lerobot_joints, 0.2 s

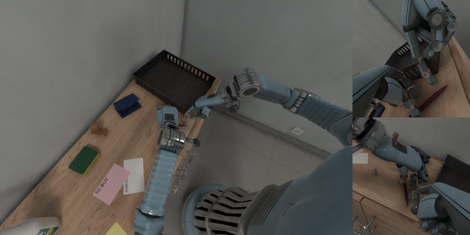R joints 32 47 -24 126 55 -88 44, 428 -93 868, -45 12 -88, 86 34 -39, 0, tips 34 119 86, 32 167 127, 6 63 69, -9 58 62, -21 57 56. L joints 36 33 -37 113 29 -64 16, 529 -1 831, 6 7 -100, -77 64 0, 26, tips 16 -68 126, 25 -110 127, 6 -110 127, -11 -111 122, -28 -114 106. Torso joints 361. Camera 281 226 1448, 35 -37 -86, -66 -75 6
{"right_j1.pos": 32.0, "right_j2.pos": 46.9, "right_j3.pos": -24.5, "right_j4.pos": 126.5, "right_j5.pos": 55.5, "right_j6.pos": -88.0, "right_j7.pos": 44.5, "right_grip.pos": 0, "right_thumb_x.pos": 34.4, "right_thumb_y.pos": 119.1, "right_thumb_z.pos": 85.8, "right_index_x.pos": 32.1, "right_index_y.pos": 166.7, "right_index_z.pos": 126.7, "right_middle_x.pos": 6.2, "right_middle_y.pos": 62.6, "right_middle_z.pos": 68.8, "right_ring_x.pos": -9.1, "right_ring_y.pos": 58.3, "right_ring_z.pos": 62.4, "right_little_x.pos": -21.5, "right_little_y.pos": 57.3, "right_little_z.pos": 56.4, "left_j1.pos": 35.6, "left_j2.pos": 32.9, "left_j3.pos": -37.5, "left_j4.pos": 112.6, "left_j5.pos": 28.5, "left_j6.pos": -64.3, "left_j7.pos": 16.2, "left_grip.pos": 24, "left_thumb_x.pos": 16.1, "left_thumb_y.pos": -68.0, "left_thumb_z.pos": 126.2, "left_index_x.pos": 24.7, "left_index_y.pos": -110.0, "left_index_z.pos": 127.1, "left_middle_x.pos": 6.3, "left_middle_y.pos": -110.2, "left_middle_z.pos": 127.0, "left_ring_x.pos": -11.1, "left_ring_y.pos": -111.1, "left_ring_z.pos": 122.4, "left_little_x.pos": -27.5, "left_little_y.pos": -113.9, "left_little_z.pos": 106.0, "t1.pos": 360.9}

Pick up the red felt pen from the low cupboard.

{"right_j1.pos": 30.9, "right_j2.pos": 46.7, "right_j3.pos": -25.1, "right_j4.pos": 126.1, "right_j5.pos": 54.2, "right_j6.pos": -86.8, "right_j7.pos": 43.9, "right_grip.pos": 0, "right_thumb_x.pos": 34.9, "right_thumb_y.pos": 119.0, "right_thumb_z.pos": 86.2, "right_index_x.pos": 32.2, "right_index_y.pos": 166.5, "right_index_z.pos": 126.8, "right_middle_x.pos": 6.1, "right_middle_y.pos": 62.6, "right_middle_z.pos": 68.6, "right_ring_x.pos": -9.3, "right_ring_y.pos": 58.4, "right_ring_z.pos": 62.4, "right_little_x.pos": -21.1, "right_little_y.pos": 57.3, "right_little_z.pos": 56.2, "left_j1.pos": 34.6, "left_j2.pos": 32.5, "left_j3.pos": -38.1, "left_j4.pos": 111.3, "left_j5.pos": 27.6, "left_j6.pos": -62.4, "left_j7.pos": 15.7, "left_grip.pos": 23, "left_thumb_x.pos": 16.2, "left_thumb_y.pos": -68.4, "left_thumb_z.pos": 126.2, "left_index_x.pos": 24.8, "left_index_y.pos": -110.2, "left_index_z.pos": 127.2, "left_middle_x.pos": 6.3, "left_middle_y.pos": -110.4, "left_middle_z.pos": 127.1, "left_ring_x.pos": -11.2, "left_ring_y.pos": -110.9, "left_ring_z.pos": 122.4, "left_little_x.pos": -27.5, "left_little_y.pos": -113.7, "left_little_z.pos": 106.0, "t1.pos": 361.0}
